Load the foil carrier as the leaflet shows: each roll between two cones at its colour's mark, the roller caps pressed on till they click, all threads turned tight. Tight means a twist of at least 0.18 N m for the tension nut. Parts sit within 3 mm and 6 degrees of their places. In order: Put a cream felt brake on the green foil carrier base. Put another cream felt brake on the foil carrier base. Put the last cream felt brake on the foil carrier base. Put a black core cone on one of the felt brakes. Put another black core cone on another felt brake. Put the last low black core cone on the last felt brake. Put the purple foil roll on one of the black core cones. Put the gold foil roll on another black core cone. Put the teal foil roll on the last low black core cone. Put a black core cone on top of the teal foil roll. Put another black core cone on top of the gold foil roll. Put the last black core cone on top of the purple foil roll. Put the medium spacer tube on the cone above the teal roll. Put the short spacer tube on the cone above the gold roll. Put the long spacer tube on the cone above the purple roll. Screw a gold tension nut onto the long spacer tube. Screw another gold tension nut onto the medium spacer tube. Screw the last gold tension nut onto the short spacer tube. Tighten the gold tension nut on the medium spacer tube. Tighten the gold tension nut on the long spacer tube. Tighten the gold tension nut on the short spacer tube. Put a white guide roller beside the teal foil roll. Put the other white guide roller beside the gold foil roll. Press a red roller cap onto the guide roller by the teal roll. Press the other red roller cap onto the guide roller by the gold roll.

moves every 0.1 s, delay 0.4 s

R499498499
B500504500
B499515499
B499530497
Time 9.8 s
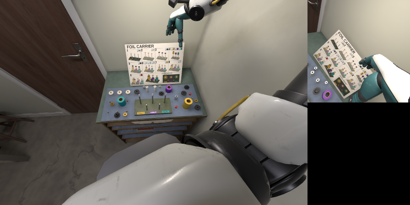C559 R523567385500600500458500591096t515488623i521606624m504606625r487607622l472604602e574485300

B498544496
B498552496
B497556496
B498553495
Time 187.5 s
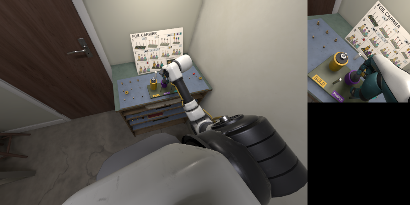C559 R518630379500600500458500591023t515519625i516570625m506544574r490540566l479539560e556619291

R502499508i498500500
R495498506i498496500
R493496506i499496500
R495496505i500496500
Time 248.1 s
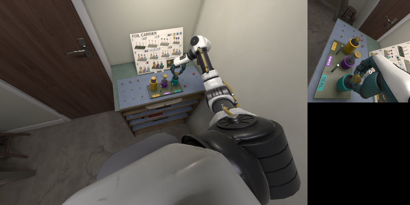C559 R540630392499600501400499509018t515530624i524563626m506564625r490542557l478541552e570595314

R501497499500523500500
R501498500500523499500t508526490m499484493r500501500
R501497500500523499500
R501497500501524500500t512526490
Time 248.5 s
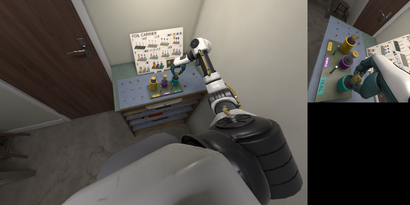C559 R539630392499600500403499524018t512531623i525562625m506564625r490542556l478542551e574596311

R501497500501521500500
R501497499500515500500t514526490
R501497498500510499500
R501497498500509499500t515526489
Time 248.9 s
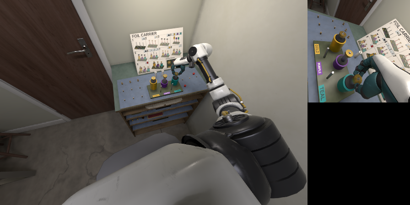C559 R539630392499600500415499553017t508532623i525562625m507565625r490543556l478542551e579598305

R501497498500508499500
R500497498500508500500t517526489i496483493
R499497497500508500500t516525490i495481493m499488495
R499497497500508500500
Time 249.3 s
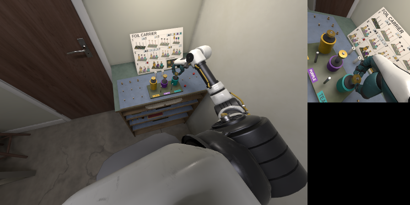C559 R539630392499600500429499571016t508532623i525562625m507564625r490543556l478542551e580600301

R499497497500508499500t517525490i495479492m500489495
R499497497500509499500
R499497497500509500500
R499497497500509500500t518526489i496480492
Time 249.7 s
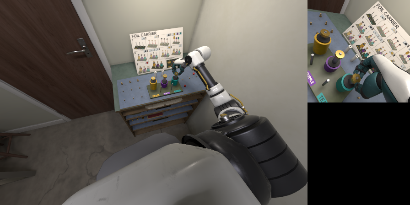C559 R540631392499600501437499578015t509533623i525564626m506561624r490543556l478542551e580601300

R499497497500509500500
R497497496499508500500t518525489i496478491m499492496
R495497495499508500500i497477491m499495498
R495497495500508500500m500497499
